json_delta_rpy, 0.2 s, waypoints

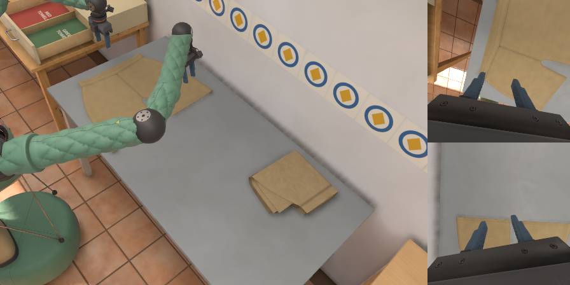R 910 -269 244, -1 -28 -96, -93 -34 10, 52. L 727 160 244, -1 0 -100, 16 -99 0, 57. Base. Camera 103 -1229 1389, 45 42 -79, 76 -65 9

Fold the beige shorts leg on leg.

{"right": {"position": {"x": 14.1, "y": 5.2, "z": -13.7}, "rotation": {"roll": 1.3, "pitch": -0.3, "yaw": -1.6}}, "left": {"position": {"x": 16.5, "y": 5.4, "z": -13.5}, "rotation": {"roll": 0.0, "pitch": -0.3, "yaw": 6.5}, "grip": 0.45}, "base": {"forward": 0.1, "left": 0.1, "turn_left": 0.0}}
